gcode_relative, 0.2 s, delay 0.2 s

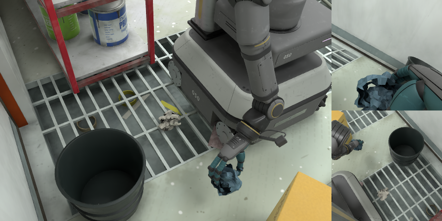R 340 -338 176, 32 -25 -91, -8 -97 24, 63, tips 12 0 105, 18 76 106, 4 76 105. Camera 621 -679 939, -56 31 -77, 48 88 0

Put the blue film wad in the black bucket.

G91 G1 X-23.3 Y-41.0 Z24.2 A-2.1 B1.9 C-0.6 S47.5
M100 (thumb) 0.5 1.5 -0.3
M100 (index) 0.3 -1.9 -0.2
M100 (middle) 0.0 -1.0 0.0
